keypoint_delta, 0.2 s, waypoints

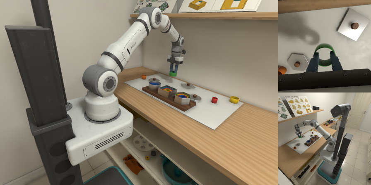R 278 326 1079, 0 100 0, 65 0 -76, 29. Base. Camera 433, 2 43 90, 100 -4 0

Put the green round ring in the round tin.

R463495462496500503502500496
